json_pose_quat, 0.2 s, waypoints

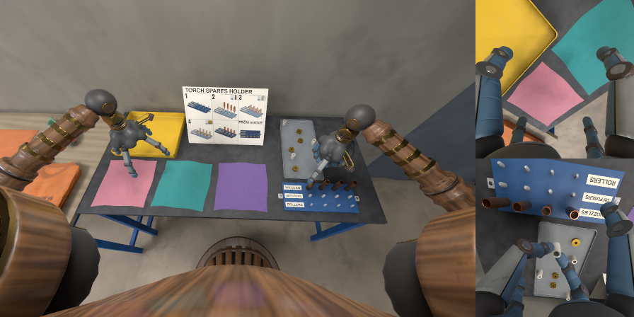R 517 -363 145, 1 0 -100, 61 79 0, 12, tips 0 -15 178, 116 0 177, 0 16 178, -116 0 177. L 528 441 168, 0 0 -100, 0 -100 0, 195, tips 0 110 179, 110 0 179, 0 -110 179, -110 0 179. Base. Camera 103 3 848, 51 2 -86, 3 -100 0
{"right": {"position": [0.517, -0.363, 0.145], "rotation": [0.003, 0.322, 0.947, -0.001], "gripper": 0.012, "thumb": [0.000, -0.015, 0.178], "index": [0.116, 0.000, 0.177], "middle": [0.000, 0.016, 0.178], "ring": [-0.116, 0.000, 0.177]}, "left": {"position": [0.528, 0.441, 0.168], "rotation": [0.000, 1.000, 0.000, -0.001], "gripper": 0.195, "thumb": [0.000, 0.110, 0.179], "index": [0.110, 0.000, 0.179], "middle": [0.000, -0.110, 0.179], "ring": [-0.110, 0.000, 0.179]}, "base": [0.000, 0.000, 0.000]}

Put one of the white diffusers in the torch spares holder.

{"right": {"position": [0.497, -0.356, 0.148], "rotation": [-0.003, 0.256, 0.967, 0.001], "gripper": 0.000, "thumb": [0.000, -0.004, 0.172], "middle": [0.000, 0.000, 0.169]}, "left": {"rotation": [0.000, 1.000, 0.000, 0.000]}}
